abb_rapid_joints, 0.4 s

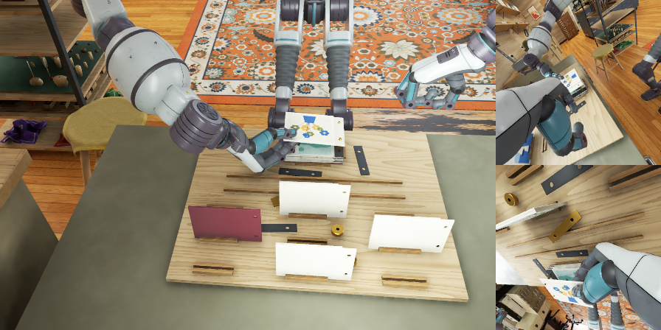R joints 116 43 -106 89 -41 72 -101, 640 -57 82, -64 77 -5, 4 -4 -100, 0, tips 22 46 153, 30 67 154, 6 65 154. L joints 116 69 -89 115 114 -62 -52, 596 239 138, 0 1 -100, 0 100 1, 13, tips 24 -35 133, 26 -82 135, 9 -54 93. Torso joints 370. Base. Camera 1431 -30 772, -71 -11 -70, -11 99 -5
T_ROB_R: MoveAbsJ [116.0,43.3,-105.9,89.1,-41.0,71.7,-101.3], vmax, fine, tool0;
T_ROB_R: g_MoveTo 0.0;
T_ROB_R: Set_thumb [21.7,45.9,152.9];
T_ROB_R: Set_index [29.9,66.9,154.0];
T_ROB_R: Set_middle [5.8,65.5,154.5];
T_ROB_L: MoveAbsJ [115.8,69.2,-89.1,115.3,114.2,-61.6,-51.7], vmax, fine, tool0;
T_ROB_L: g_MoveTo 12.7;
T_ROB_L: Set_thumb [24.4,-34.8,132.9];
T_ROB_L: Set_index [25.9,-81.5,135.3];
T_ROB_L: Set_middle [8.8,-54.4,92.8];
Set_torso [369.9];
Set_base [0.0,0.0,0.0];

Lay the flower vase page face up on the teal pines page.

T_ROB_R: MoveAbsJ [115.7,43.3,-105.9,88.9,-41.1,71.6,-101.5], vmax, fine, tool0;
T_ROB_R: Set_thumb [20.9,59.4,148.1];
T_ROB_R: Set_index [29.0,58.8,151.0];
T_ROB_R: Set_middle [6.2,59.3,151.6];
T_ROB_L: g_MoveTo 13.1;
T_ROB_L: Set_thumb [24.5,-34.9,132.9];
T_ROB_L: Set_middle [8.8,-54.4,92.9];
Set_base [-0.1,0.1,0.0];
